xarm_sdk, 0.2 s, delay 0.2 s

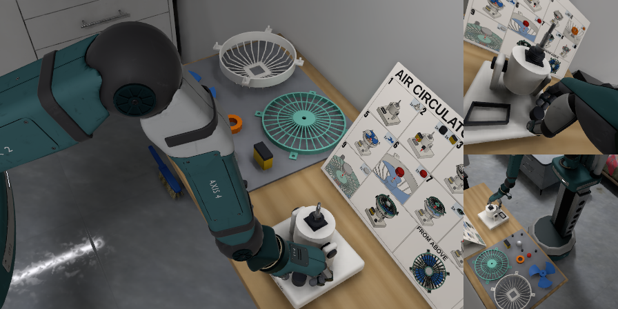R 599 -73 48, 5 12 -99, 94 -34 1, 36, tips 16 21 124, 21 72 125, 4 72 125. Base. Camera 335 -481 926, 20 63 -75, 95 -31 -1
arm.set_servo_cartesian([599.1, -72.6, 48.2, 179.7, -7.6, 70.1])
arm.set_gripper_position(320)
arm.move_thumb(15.6, 21.0, 124.2)
arm.move_index(21.4, 72.3, 125.1)
arm.move_middle(3.6, 72.1, 124.8)
base.move(0.0, 0.0, 0.0)

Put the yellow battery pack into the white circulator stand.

arm.set_servo_cartesian([591.8, -72.8, 99.7, 179.7, -7.5, 70.0])
arm.set_gripper_position(338)
arm.move_thumb(14.6, 20.0, 124.2)
arm.move_index(21.4, 73.4, 125.1)
arm.move_middle(3.6, 72.6, 124.8)
